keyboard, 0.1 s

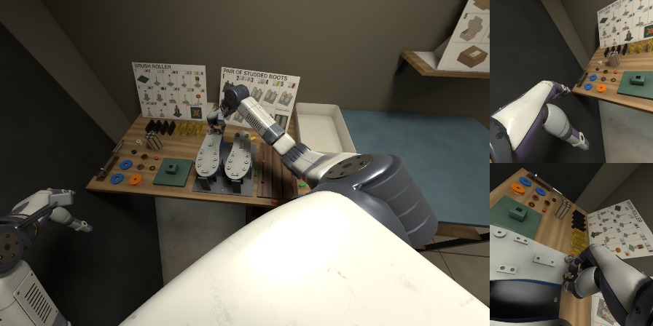R -126 537 573, 2 100 0, -91 2 40, 10, tips 14 29 124, 15 65 125, 6 43 72, -10 40 65, -22 40 59. L -437 418 146, -5 98 20, 69 18 -70, 96, tips 15 12 123, 21 -106 124, 4 -106 125, -13 -107 122, -28 -104 102. Base. Head -40 54. Camera 671, 0 81 58, 100 0 0

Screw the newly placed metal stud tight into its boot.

R> q11 x1
